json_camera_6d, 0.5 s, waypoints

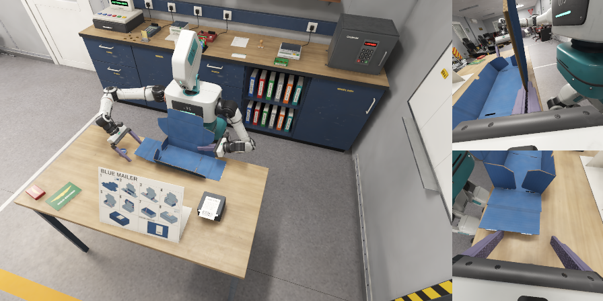R -560 7 1475, 52 68 51, -33 71 -62, 128. L -160 -17 1466, -92 1 39, 29 -66 70, 3. Base. Camera 1952, 3 -67 -75
{"right": {"position": [-0.560, 0.007, 1.475], "rotation": [0.789, -0.157, -0.594, -0.326, 0.713, -0.621], "gripper": 0.128}, "left": {"position": [-0.160, -0.017, 1.466], "rotation": [-0.264, -0.754, -0.602, 0.285, -0.657, 0.698], "gripper": 0.003}, "base": [0.000, 0.000, 0.000]}

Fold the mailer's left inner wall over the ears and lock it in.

{"right": {"position": [-0.521, -0.005, 1.436], "rotation": [0.720, -0.051, -0.692, -0.369, 0.817, -0.443], "gripper": 0.128}, "left": {"position": [-0.167, -0.017, 1.468], "rotation": [-0.337, -0.750, -0.569, 0.295, -0.658, 0.693], "gripper": 0.000}, "base": [0.000, 0.000, 0.000]}
